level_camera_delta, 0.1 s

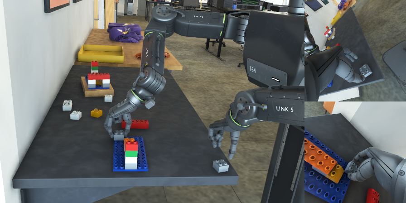R -81 438 869, 0 100 0, -100 0 -10, 26, tips 12 18 104, 20 56 106, 5 57 105, -8 35 49, -18 34 45. L 228 401 738, 0 100 0, 36 0 -93, 52, tips 13 -7 104, 20 -72 105, 5 -72 105, -8 -33 56, -18 -33 50. Base. Camera 465, 2 35 94, 100 -7 0

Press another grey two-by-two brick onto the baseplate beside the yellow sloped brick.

R499509501500500500484t506545477i497477490m499480490r499501499l500500500 L500500500500500500501t500500500i500499500m500499500r500500500l500500500 B500500500
